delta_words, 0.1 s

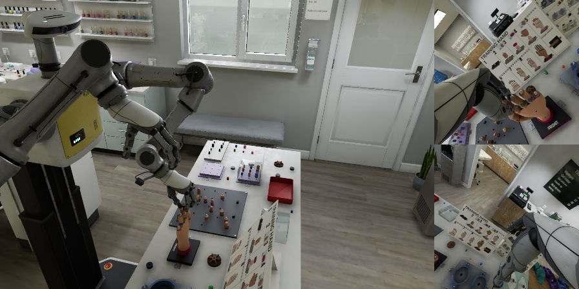R -153 378 611, 0 100 0, 97 0 -24, 104, tips 9 -10 133, 25 112 135, 7 113 135, -11 113 131. L -116 749 861, 10 99 8, -95 8 30, 11, tips 16 -37 134, 25 -64 137, 6 -65 135, -11 -46 62. Base. Camera 951, 1 49 87, 100 -1 0

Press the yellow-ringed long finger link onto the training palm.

R left 2 near 3 tipaway 0 L left 3 up 2 near 2 tipnear 1 cw 1 close 11t501494498i500509497m500505498r500500500 B500500500
